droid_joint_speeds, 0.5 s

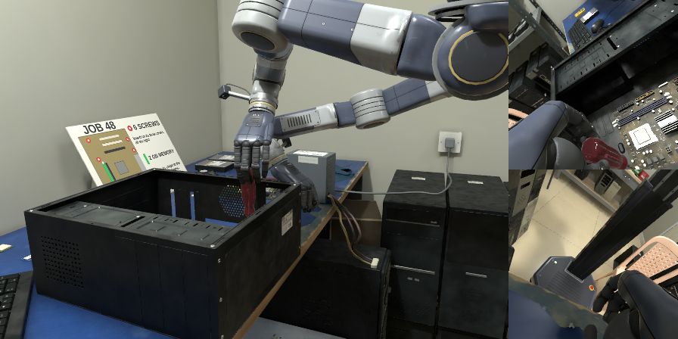R joints 2 69 -80 36 90 -109 -144, 483 -74 51, 0 0 -100, -100 2 0, 8, tips 18 31 106, 18 64 108, 6 44 74, -10 41 66, -21 39 60. L joints 6 103 -114 68 99 -105 161, 513 116 192, 4 -6 -100, 25 -97 6, 24, tips 18 -28 124, 19 -68 125, 4 -66 124, -13 -62 121, -28 -64 109. Torso joints 664. Base. Camera 33 822 411, 53 -81 -24, -84 -55 -2

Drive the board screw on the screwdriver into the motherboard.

[0.00, 0.00, 0.00, 0.00, 0.00, 0.00, 0.00, 0.91, 0.000, 0.000, 0.000, 0.000, 0.000, 0.000, 0.000, 0.000, 0.000, 0.000, 0.000, 0.000, 0.000, 0.000, 0.000, 0.00, -0.01, 0.00, -0.01, -0.01, 0.01, 0.00, 0.91, -0.003, -0.001, 0.002, 0.000, 0.000, 0.000, 0.000, 0.000, 0.000, 0.000, 0.000, 0.000, 0.000, 0.000, 0.000, 0.000, 0.000, 0.000, 0.000]
